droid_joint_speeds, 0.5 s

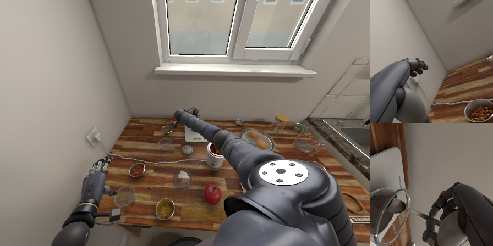R joints 48 32 -42 51 -13 -78 24, 626 -557 111, -37 -73 -57, 90 -44 0, 0, tips 18 35 106, 19 54 109, 6 44 66, -10 42 58, -22 41 53. L joints 0 20 -28 124 2 -37 24, 497 44 173, 54 -37 -76, -73 24 -64, 96, tips 15 23 117, 21 -117 117, 4 -117 118, -13 -118 115, -27 -112 97. Torso joints 823. Base. Head -37 41. Camera 118 -51 682, 60 -45 -66, -60 -80 0

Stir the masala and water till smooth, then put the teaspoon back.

[-0.26, 0.17, 0.07, 0.51, 0.03, -0.25, 0.02, 1.00, 0.000, 0.000, 0.000, 0.001, -0.002, -0.002, 0.000, 0.002, -0.002, 0.000, 0.000, -0.003, 0.000, 0.000, 0.000, 0.00, 0.00, 0.00, 0.00, 0.00, 0.00, 0.00, 0.00, 0.000, 0.000, 0.000, 0.000, 0.000, 0.000, 0.000, 0.000, 0.000, 0.000, 0.000, 0.000, 0.000, 0.000, 0.000, 0.000, 0.000, 0.000, 0.000, 0.00, 0.00]
